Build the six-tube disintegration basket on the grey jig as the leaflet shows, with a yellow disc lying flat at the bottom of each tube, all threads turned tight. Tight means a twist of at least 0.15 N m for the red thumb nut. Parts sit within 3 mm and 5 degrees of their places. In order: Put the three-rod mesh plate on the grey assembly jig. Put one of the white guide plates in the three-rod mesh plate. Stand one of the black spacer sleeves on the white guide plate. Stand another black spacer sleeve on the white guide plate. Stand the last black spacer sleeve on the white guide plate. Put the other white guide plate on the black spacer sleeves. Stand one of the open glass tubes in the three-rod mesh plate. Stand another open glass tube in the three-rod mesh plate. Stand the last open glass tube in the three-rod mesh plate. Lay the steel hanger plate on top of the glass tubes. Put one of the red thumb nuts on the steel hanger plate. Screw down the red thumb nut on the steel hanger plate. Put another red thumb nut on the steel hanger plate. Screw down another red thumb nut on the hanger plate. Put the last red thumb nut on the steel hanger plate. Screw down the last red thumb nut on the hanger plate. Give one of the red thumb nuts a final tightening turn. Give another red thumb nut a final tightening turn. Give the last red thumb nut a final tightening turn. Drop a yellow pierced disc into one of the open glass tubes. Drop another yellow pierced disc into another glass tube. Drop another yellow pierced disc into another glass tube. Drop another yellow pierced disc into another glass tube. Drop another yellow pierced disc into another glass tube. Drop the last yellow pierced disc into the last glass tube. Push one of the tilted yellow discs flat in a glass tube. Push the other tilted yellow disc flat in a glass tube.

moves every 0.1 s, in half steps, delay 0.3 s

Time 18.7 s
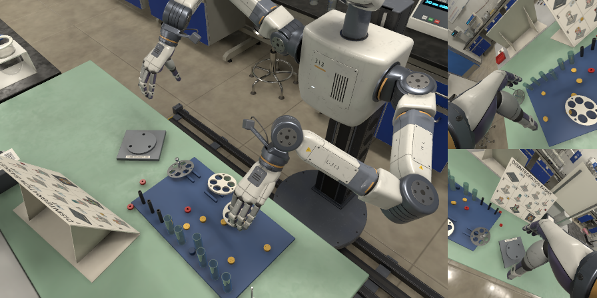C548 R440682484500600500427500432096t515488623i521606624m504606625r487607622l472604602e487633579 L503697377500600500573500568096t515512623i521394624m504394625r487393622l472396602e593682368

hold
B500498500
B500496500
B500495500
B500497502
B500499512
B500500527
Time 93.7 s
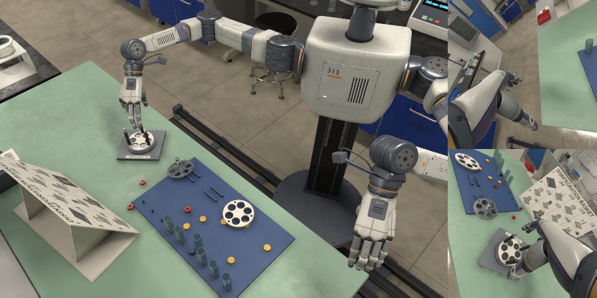C548 R417717487499600497489497401096t515488623i524605624m507607625r490541566l478539560e477677567 L564697350500600500537500593096t515512623i521394624m504394625r487393622l472396602e649683380

R594514398500494498500e471492469
R594516400500494498500
R594518400500494500500
R596518400500494500500
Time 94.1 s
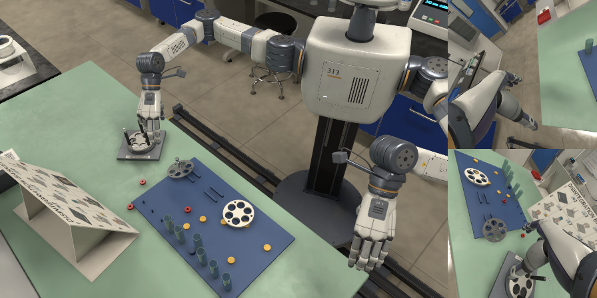C548 R433719470499600498493498400096t515488623i524606624m507607625r490541566l478539560e474676565 L564697350500600500537500593096t515512623i521394624m504394625r487393622l472396602e649683380

R594518398500494500500
R594520398
R594522398500496500500
R594524400500494500500
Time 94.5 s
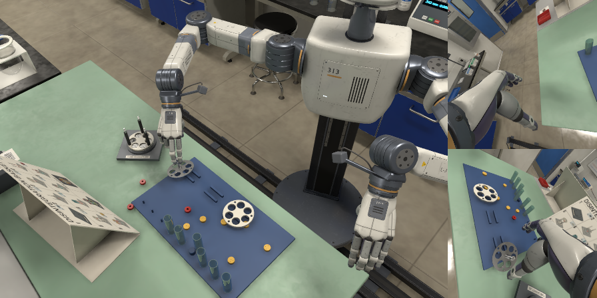C548 R452722451500600498497498400096t515488623i524606624m507607625r490541566l478539560e466673556 L564697350500600500537500593096t515512623i521394624m504394625r487393622l472396602e649683380

R594526400500494500500
R594528400500494500500
R590530403500494500500e473504363
R585534409e485504366
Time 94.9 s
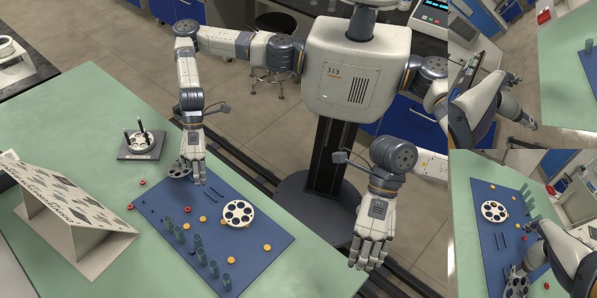C548 R472727429500600499501499400096t515488623i524606624m507607625r490541566l478539560e454673531 L564697350500600500537500593096t515512623i521394624m504394625r487393622l472396602e649683380

R577536419500496500500
R554538446
R531534469500498500500
R510522488
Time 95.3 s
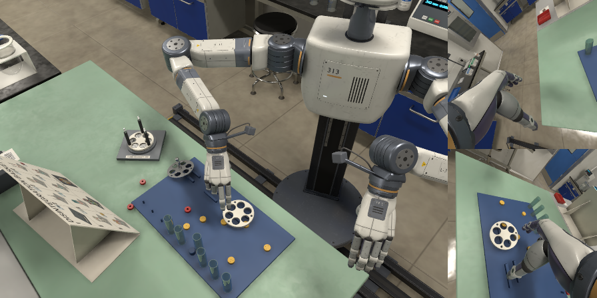C548 R490733410500600500504500400096t515488623i524606624m507607625r490541566l478539560e451674505 L564697350500600500537500593096t515512623i521394624m504394625r487393622l472396602e649683380

hold
hold
hold
hold
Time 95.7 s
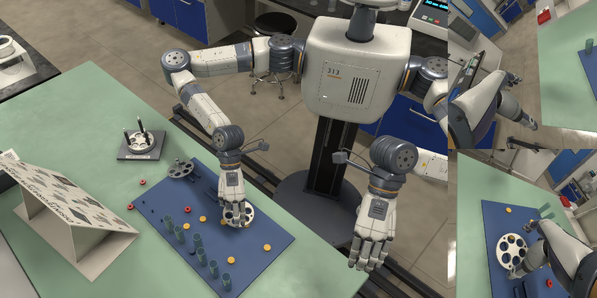C548 R496739404500600500505500400096t515488623i524606624m507607625r490541566l478539560e451676498 L564697350500600500537500593096t515512623i521394624m504394625r487393622l472396602e649683380

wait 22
R500520500
R500538502500498500500
R500548502
R500542500
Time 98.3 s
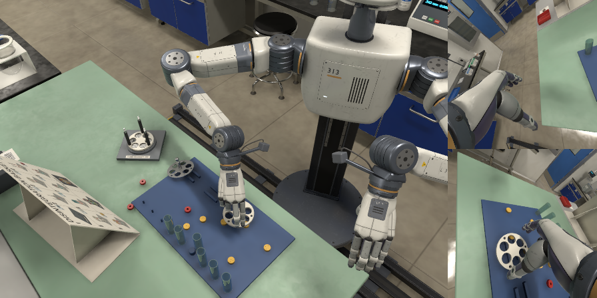C548 R496739404500600500505500400096t515488623i524606624m507607625r490541566l478539560e451676498 L564697350500600500537500593096t515512623i521394624m504394625r487393622l472396602e649683380

R500526500
hold
hold
hold
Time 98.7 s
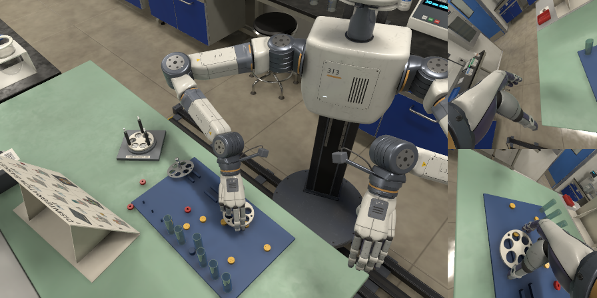C548 R495747404500600500506500400096t515488623i524606624m507607625r490541566l478539560e451679497 L564697350500600500537500593096t515512623i521394624m504394625r487393622l472396602e649683380

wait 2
Rt500509501i500493501m500495500
Ri500492501
Rt500506501m500494500
Rt500504501i500498501m500499500
Rt500509502i500495502m500497501r500500499
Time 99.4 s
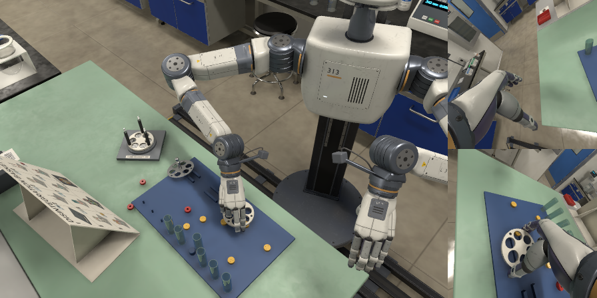C548 R496748404500600500506500400095t515492624i523601625m506604625r490541566l478539560e451679497 L564697350500600500537500593096t515512623i521394624m504394625r487393622l472396602e649683380

Rt500515502i500492502m500495501r500500497l501500497
Rt501519502i499489502m500492501
Rr500500497
Rr500500497l501500498
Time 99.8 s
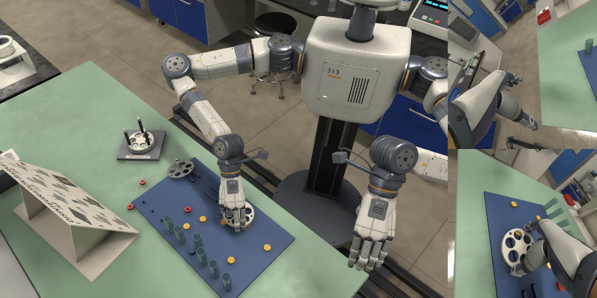C548 R496748404500600500506500400093t515494624i524601625m506602625r490541566l479539559e451679497 L564697350500600500537500593096t515512623i521394624m504394625r487393622l472396602e649683380

Rl501500498
Rr499500497l500500498
Rl500500498
R500488500r500500497l500500498
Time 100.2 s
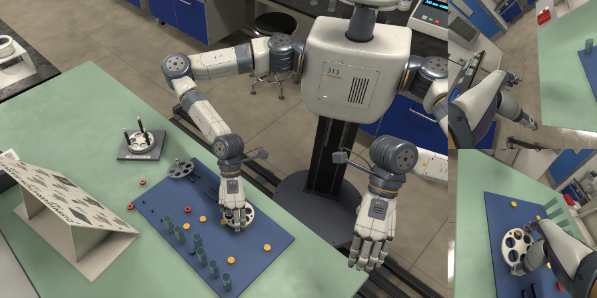C548 R496748404500600500506500400091t515495624i524601625m506601626r491541562l479539556e451679497 L564697350500600500537500593096t515512623i521394624m504394625r487393622l472396602e649683380

R500466500
R494448506i499489502r500501498l500501498
R485444517500502500500
R461450535500506500500
R436454558500508498500r500501499l500501499
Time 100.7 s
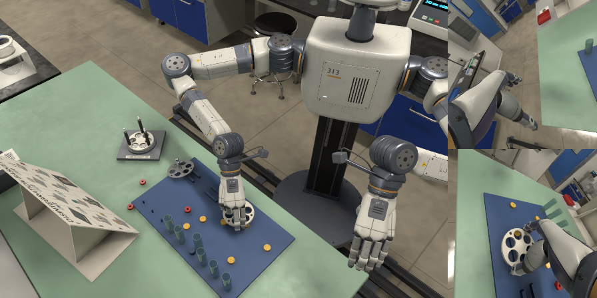C548 R496745404500600500506500400091t515495624i524601625m506601626r490540558l479539553e451678498 L564697350500600500537500593096t515512623i521394624m504394625r487393622l472396602e649683380

R415460577500510498500
R405462588500510500500
R401466592500510500500r499501499l500501500
R403468592502510500500
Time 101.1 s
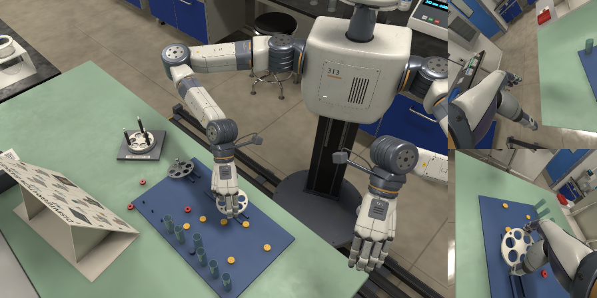C548 R489735410500600500503500400091t515495624i524601625m506601626r490541557l478541551e451675509 L564697350500600500537500593096t515512623i521394624m504394625r487393622l472396602e649683380

R401470592502510500500
R401472592500510500500e542500599
R397474592500510500500e545506590 Le498500500
R399476592500510500500e543508574
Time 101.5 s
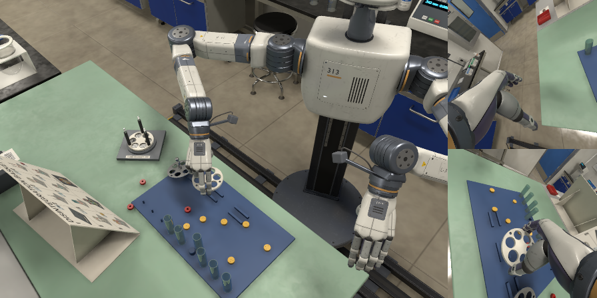C548 R470728428500600499496499400091t515495624i524601625m506601626r490543556l478542551e455673533 L564697350500600500537500593096t515512623i521394624m504394625r487393622l472396602e649683380

R399476592502510500500e540506565
R401480594502510500500e538508555
R399480594500510500500e534508545
R397482594500510500500e529508537
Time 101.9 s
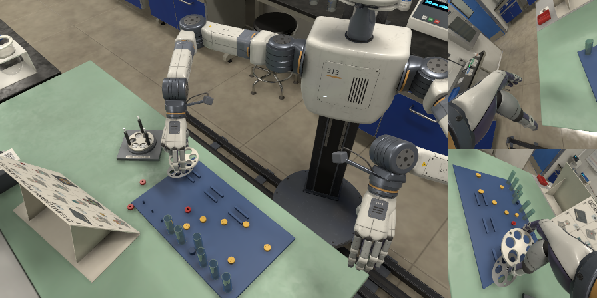C548 R450723446500600499489499401091t515495624i524601625m506601626r489543556l478542551e463673551 L564696350500600500537500593096t515512623i521394624m504394625r487393622l472396602e649683380

R399484594500510500500e519508521
R397486594502510500500e515506517
R405494588502510500500e506508506
R413500581502508502500
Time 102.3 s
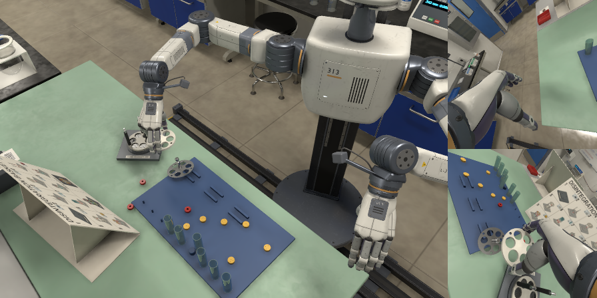C548 R431719464500600499483499401091t515495624i524601625m506601626r489543556l478542551e470675561 L564697350500600500537500593096t515512623i521394624m504394625r487393622l472396602e649683380

R434510560500506502500
R459524540
R483524517
hold
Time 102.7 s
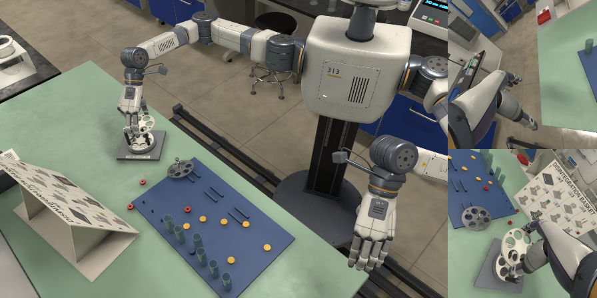C548 R412717481501600499477500403091t515495624i524601625m506601626r489543556l478542551e472676563 L564696350500600500537500593096t515512623i521394624m504394625r487393622l472396602e649682380

R498504500502502500500
hold
hold
hold
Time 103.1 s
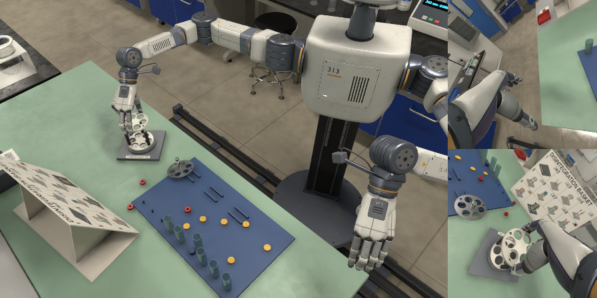C548 R407721486500600499475500403091t515495624i524601625m506601626r489543556l478542551e472676563 L564697350500600500537500593096t515512623i521394624m504394625r487393622l472396602e649682380

R500500500498498502500
R500502500498496504500
R500506502498496502500
R500508500
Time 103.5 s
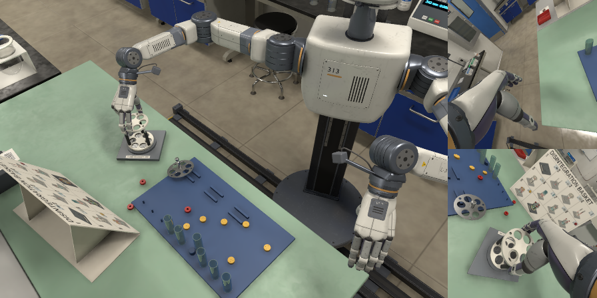C548 R407721486500600500475500403091t515495624i524601625m506601626r489543556l478542551e472676563 L564697350500600500537500593096t515512623i521394624m504394625r487393622l472396602e649682380

R500510500
R500508498
R500508500
R500508500
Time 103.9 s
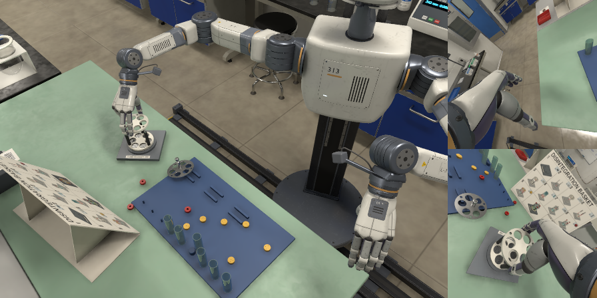C548 R407722486499600499477499403091t515495624i524601625m506601626r489543556l478542551e472677563 L564697350500600500537500593096t515512623i521394624m504394625r487393622l472396602e649682380

R500512500
R500512500
R500510500
R500508500
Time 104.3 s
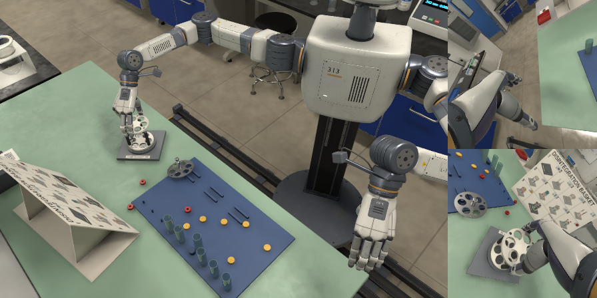C548 R407724486499600499477499403091t515495624i524601625m506601626r489543556l478542551e472677563 L564697350500600500537500593096t515512623i521394624m504394625r487393622l472396602e649682380

R500508500
R500508500
R500510500
R500510500
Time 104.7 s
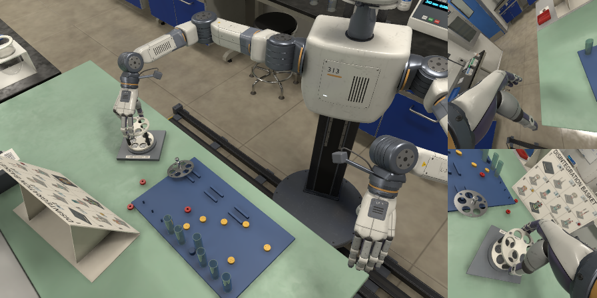C548 R407726486499600499477499403091t515495624i524601625m506601626r489543556l478542551e472677563 L564697350500600500537500593096t515512623i521394624m504394625r487393622l472396602e649682380

hold
R500500500
hold
hold
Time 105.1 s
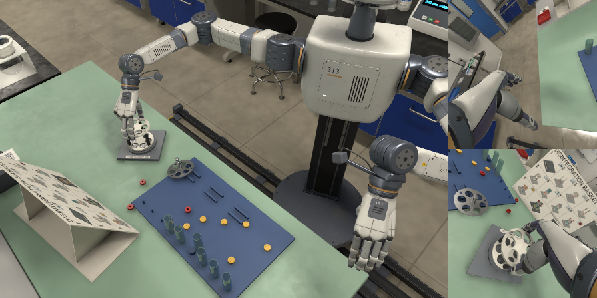C548 R407728486499600499477499403091t515495624i524601625m506601626r489543556l478542551e472677563 L564697350500600500537500593096t515512623i521394624m504394625r487393622l472396602e649682380

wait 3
Rt500515502i498490502m501494500
Rt500506501i499496501m500498500
Rt500499500i500501500m500501500
Rt500497500i500503500m500503500
Rt500496500m500504500
Rt500494499i500504499r500500503l501498502
Rt500497499i500502499m500502500r500499504l500499503
Rr500498507l501498506
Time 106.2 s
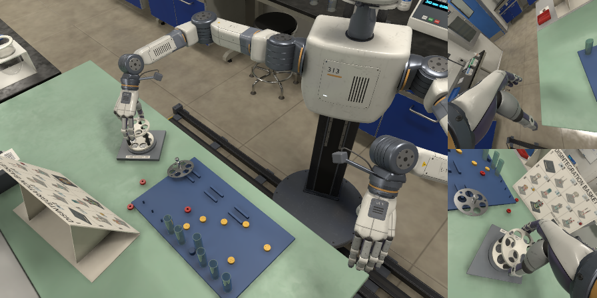C548 R407728486499600499477499403096t515492624i524603625m506603625r489543556l478542551e472677563 L564697350500600500537500593096t515512623i521394624m504394625r487393622l472396602e649682380

Rl500500504
Rr500501503l500500502
Rr500500502l500500502
Rr500500502
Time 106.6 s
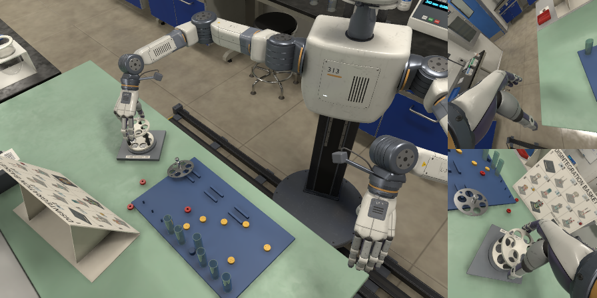C548 R407728486499600499477499403096t515488623i524606624m506606626r490541560l478540555e472677563 L564697350500600500537500593096t515512623i521394624m504394625r487393622l472396602e649682380

hold
Rl501500501
Rr500499501
hold
Rl500499501
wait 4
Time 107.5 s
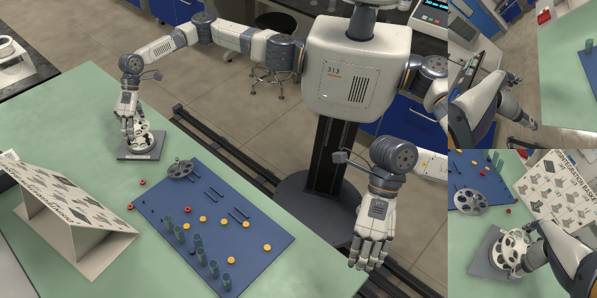C548 R407728486499600499477499403096t515488623i524606624m506606626r490540566l478539560e472677563 L564697350500600500537500593096t515512623i521394624m504394625r487393622l472396602e649682380

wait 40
R500480500
R500462500
R500454500
R500460500
R500476500
R500490500
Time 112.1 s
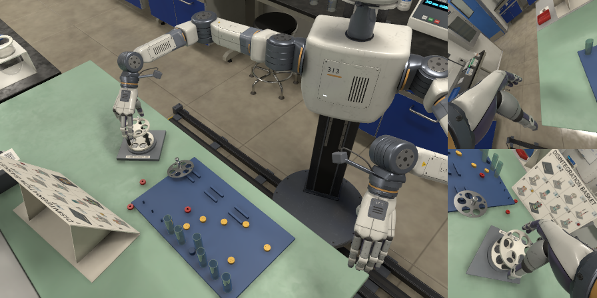C548 R406724486499600499477499403096t515488623i524606624m506606626r490540566l478539560e472677563 L564697350500600500537500593096t515512623i521394624m504394625r487393622l472396602e649682380

hold
hold
hold
hold
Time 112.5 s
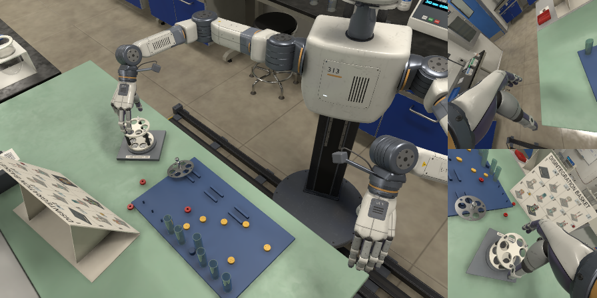C548 R407719486499600499477499403096t515487623i524606624m506606626r490540566l478539560e472676563 L564697350500600500537500593096t515512623i521394624m504394625r487393622l472396602e649682380

hold
Ri499500500m500496500
Ri497500500m499479496
Ri494500500m498452481
Ri493499500m500447459
Rm501464456
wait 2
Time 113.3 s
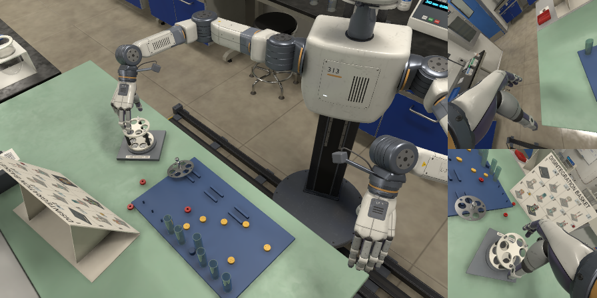C548 R407719486499600499477499403084t515488623i519607624m504567614r490540566l478539560e472676563 L564697350500600500537500593096t515512623i521394624m504394625r487393622l472396602e649682380

Rm500499496
Rt500507502i500497501
R505492484t500517502i500489502
R515480463t500516501i500487501
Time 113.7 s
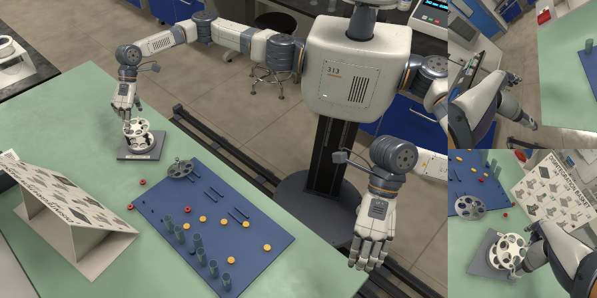C548 R407719486499600499477499403072t515487623i515606624m506544576r490540566l478539560e472676563 L564697350500600500537500593096t515512623i521394624m504394625r487393622l472396602e649682380

R527476427t500511500i500487500
R538480399498500500500t500510500i500489500
R546488378t500513500i500487500
R549494370498498500500t500512500i500487500
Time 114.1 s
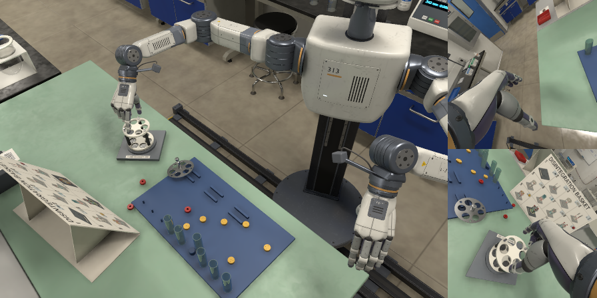C548 R408717483499600499477499403052t515502625i515595626m506543574r490540566l478539560e471675562 L564697350500600500537500593096t515512623i521394624m504394625r487393622l472396602e649682380

R551498368498498500500t500510500i500488500
R553502366t500501500i500497500
R551504366i500498500
R551506368498498500500t500500499i500498500
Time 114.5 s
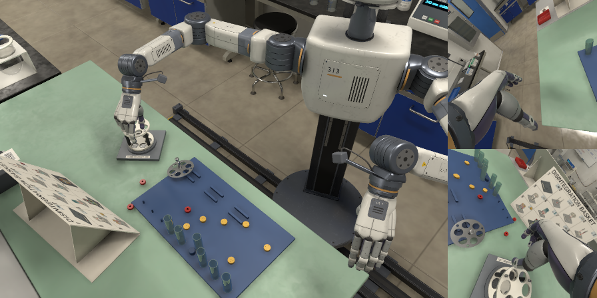C548 R417714458499600498477498403028t515517625i515577625m506543574r490540566l478539560e463672551 L564697350500600500537500593096t515512623i521394624m504394625r487393622l472396602e649682380

R551508366496498500500t500507499i500492499m500500499r500500499l501500499
R551512368t500501500i500499500m500501500r501500500l501500500
R551514368t500506499i500495499m500500499r500500499l500500499e474494393
R551518370498500502500t500500501i499502500m500500501r500500501l500500501e480492389 Le502498500
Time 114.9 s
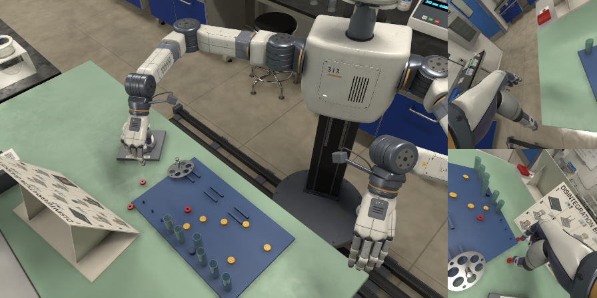C548 R426715436499600498478498403026t515518625i516574625m506543574r490540566l478539560e457671538 L564697350500600500537500593096t515512623i521394624m504394625r487393622l472396602e649682380

R547522376
R544528388496500502500t500499500
R531532419
R516536455498500500500
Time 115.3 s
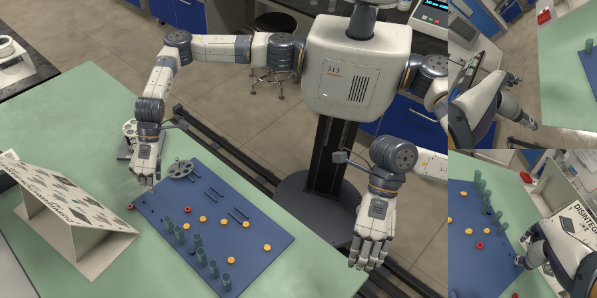C548 R436718410499600496478496402018t515523624i516569625m506543574r490540566l479539559e451670517 L564697350500600500537500593096t515512623i521394624m504394625r487393622l472396602e649682380

R505526484l500500499
R502512496
hold
hold
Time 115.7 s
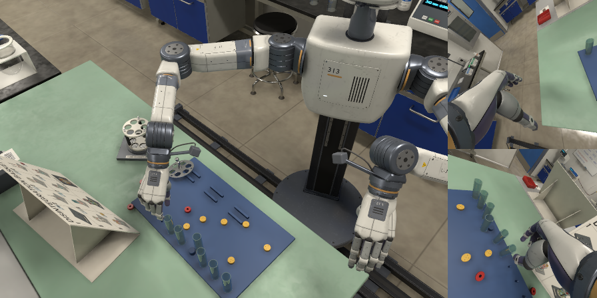C548 R443725393499600495478495402020t515522624i515572625m506543575r490540567l479539560e451672501 L564697350500600500537500593096t515512623i521394624m504394625r487393622l472396602e649682380

R502512500
R502526500
R502534500
R500528498
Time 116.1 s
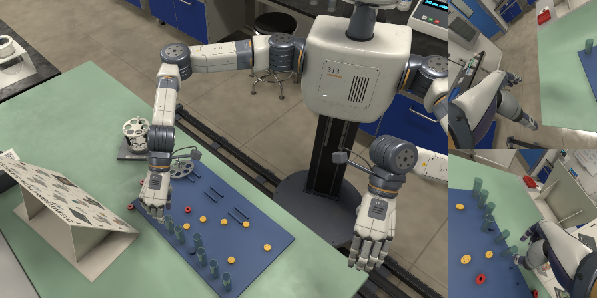C548 R443725392499600495479495402020t515522624i515572625m506543575r490540567l478539559e451672501 L564697350500600500537500593096t515512623i521394624m504394625r487393622l472396602e649682380

R500516500
R500506500
R500500500500498500500
hold
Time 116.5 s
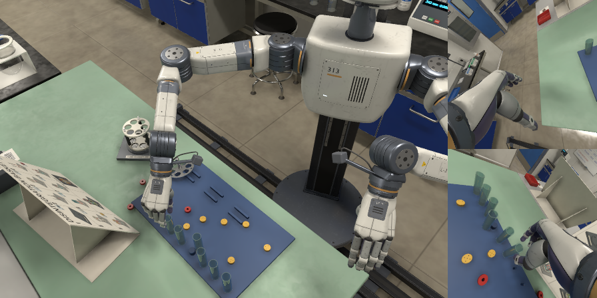C548 R443731392499600495478495402020t515522624i515572625m506543575r490540567l478539559e451673500 L564697350500600500537500593096t515512623i521394624m504394625r487393622l472396602e649682380

hold
hold
Rt500511500i501489500
hold
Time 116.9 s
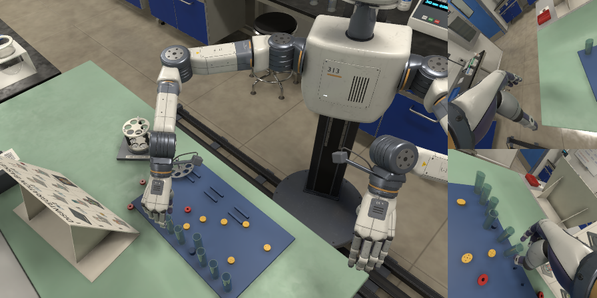C548 R443731392499600495479495402020t515522624i515572625m506543575r490540567l478539559e451674500 L564697350500600500537500593096t515512623i521394624m504394625r487393622l472396602e649682380

Rt500501500i500499500r500500499
Rt500504499i500496499m500500499r500500498
Rt501509497i501491497m500500497r500500497l501501497
Rt501513497i501487497r500500497
Rm500500497r500500497
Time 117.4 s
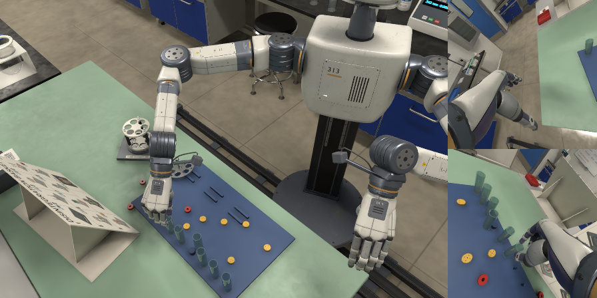C548 R443731392499600495479495402012t515528624i516566625m506543575r490540566l478539559e451674500 L564697350500600500537500593096t515512623i521394624m504394625r487393622l472396602e649682380

Rm500500497r500500497l501500498
Rm500500497r500500497l500500498
Rm500500497r500500497l500500498
Rm500500497r500501497l500500498
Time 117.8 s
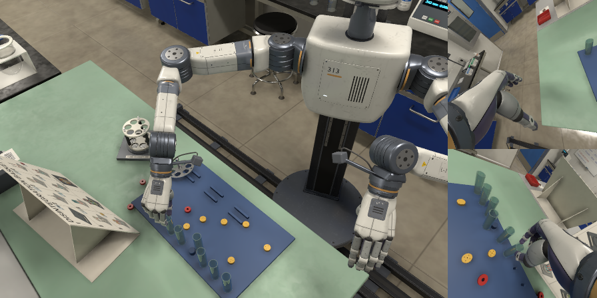C548 R443731392499600495479495402009t515530624i515564625m506543571r490540562l479540556e451674500 L564697350500600500537500593096t515512623i521394624m504394625r487393622l472396602e649682380

R500496500
R500478500m500500497r500501498l500501498
R498456504
R487444526m500500497r500501498
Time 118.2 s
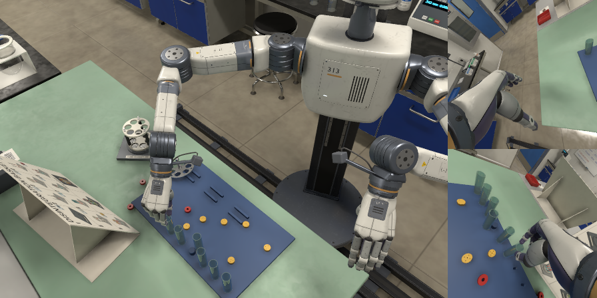C548 R443731392499600495479495402009t515530624i515564625m506544568r490540559l479540554e451674500 L564697350500600500537500593096t515512623i521394624m504394625r487393622l472396602e649682380

R476444555
R459446588i502489496m500501498r499501499l500501499
R450448608
R444450620
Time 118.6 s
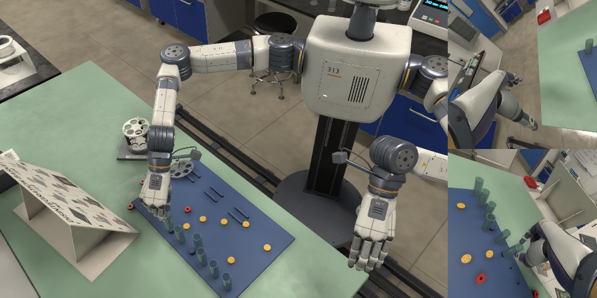C548 R443725394499600495479495402009t515530624i515564625m506544564r490541557l478541552e451672502 L564697350500600500537500593096t515512623i521394624m504394625r487393622l472396602e649682380

R445454624m500501500r500501499
R443458624500502498500
R443462626
R441462626
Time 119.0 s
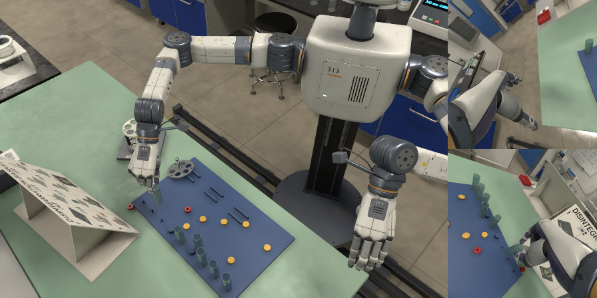C548 R433714413499600495479494402009t515530624i515564625m506544562r490542556l478542551e452671520 L564697350500600500537500593096t515512623i521394624m504394625r487393622l472396602e649682380

R441464626500500500500e533514575 Le498500500
R441468626
R441472628
R441476628
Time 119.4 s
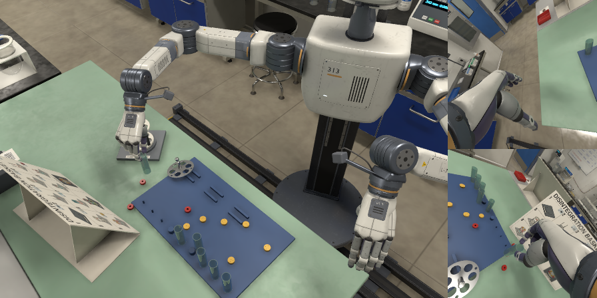C548 R422706438499600494478494403009t515530624i515564625m506545562r490543556l478542551e457671539 L564697350500600500537500593096t515512623i521394624m504394625r487393622l472396602e649682380

R443480624
R448492608500500500500
R459506586
R476524551e511510514
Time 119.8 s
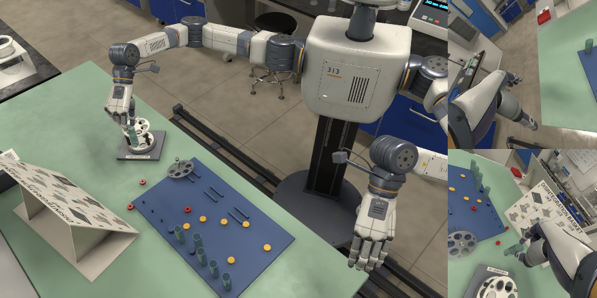C548 R409700466499600494478494403009t515530624i515564625m506545562r490543556l478542551e465674553 L564697350500600500537500593096t515512623i521394624m504394625r487393622l472396602e649682380

R491536520e506512508
R498528502
hold
hold
